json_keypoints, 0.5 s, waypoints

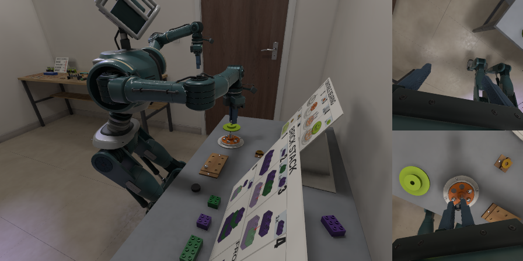R 472 -48 107, -1 -1 -100, 37 -93 0, 14. L 299 425 274, 0 0 -100, 0 -100 0, 110. Base. Camera 384 -884 490, -9 89 -46, 100 7 -6
{"right": {"points": [472.3, -47.5, 226.6, 465.2, -32.4, 106.6, 477.9, -63.9, 106.7]}, "left": {"points": [299.5, 424.5, 394.4, 299.4, 359.5, 274.4, 299.3, 489.5, 274.4]}, "base": [0.0, 0.0, 0.000]}

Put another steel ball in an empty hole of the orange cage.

{"right": {"points": [476.6, -34.2, 170.8, 471.7, -25.8, 50.8, 480.3, -43.9, 50.8]}, "left": {"points": [299.1, 423.3, 395.2, 299.1, 358.4, 275.1, 299.0, 488.4, 275.2]}, "base": [-0.1, -0.2, 0.000]}
